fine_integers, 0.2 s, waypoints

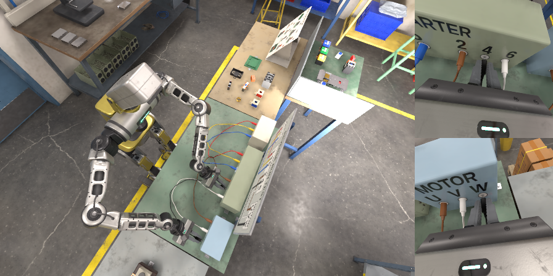R 614 -364 64, 79 1 -62, 1 -100 0, 12. L 611 -73 65, 79 -2 -62, -2 -100 0, 13. Base. Camera 590 -338 1154, -16 40 -90, 89 46 5
61362,-36368,6379,-28192,-110,-13755,1214,61112,-7331,6479,28166,-335,13708,1253,0,0,0

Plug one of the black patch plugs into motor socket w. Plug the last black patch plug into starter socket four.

62126,-36374,6426,-28172,-120,-13790,13,61894,-7329,6476,28142,-312,13768,14,-13,2,0
